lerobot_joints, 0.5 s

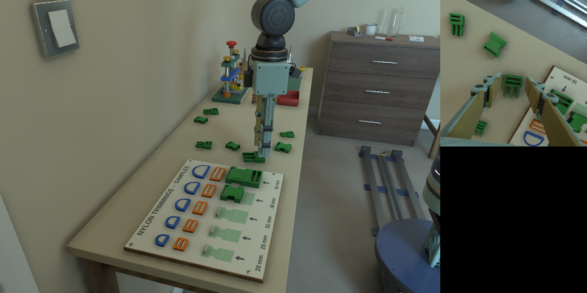R joints -26 38 103 0 38 7, 717 338 52, 0 0 -100, -32 95 0, 57. Torso joints 21. Camera 605 1148 484, 24 -84 -48, -96 -28 1
{"j1.pos": -26.1, "j2.pos": 38.3, "j3.pos": 103.2, "j4.pos": 0.3, "j5.pos": 38.4, "j6.pos": 7.3, "grip.pos": 32, "t1.pos": 20.5}

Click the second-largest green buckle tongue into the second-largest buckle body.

{"j1.pos": -26.2, "j2.pos": 39.9, "j3.pos": 103.8, "j4.pos": 0.3, "j5.pos": 36.3, "j6.pos": 7.4, "grip.pos": 32, "t1.pos": 20.5}
